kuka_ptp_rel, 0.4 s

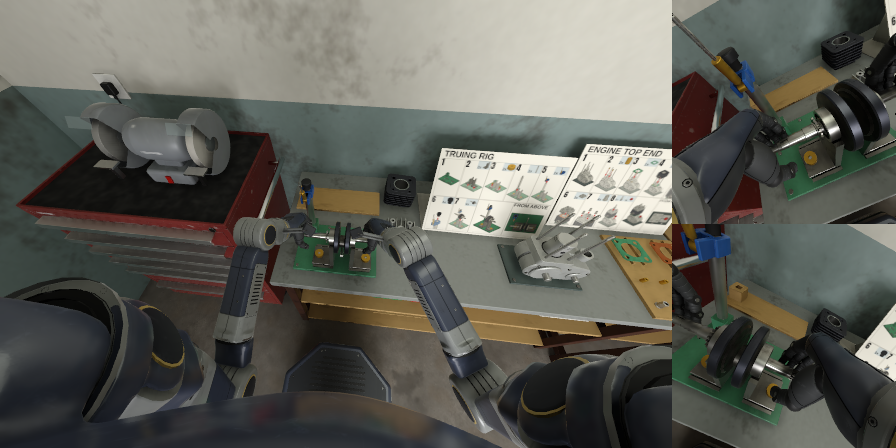R joints 46 13 -75 108 5 -73 38, 449 -45 138, 0 27 -96, 100 0 0, 34, tips 15 22 124, 21 71 125, 4 71 125, -13 71 122, -28 73 109. L joints 45 1 -47 112 11 -74 8, 447 134 136, 0 -26 -97, -100 0 0, 34, tips 15 -22 124, 21 -71 125, 4 -71 125, -12 -72 122, -28 -74 109. Torso joints 660. Base. Camera 104 8 730, 56 6 -82, 11 -99 0

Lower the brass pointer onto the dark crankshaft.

R: PTP_REL {A1 -5.59, A2 6.21, A3 3.96, A4 4.27, A5 3.27, A6 -7.45, A7 3.93}
R: GRIP(40.0)
L: PTP_REL {A1 -1.68, A2 5.69, A3 0.03, A4 4.74, A5 2.03, A6 -7.82, A7 5.08}
L: GRIP(39.3)
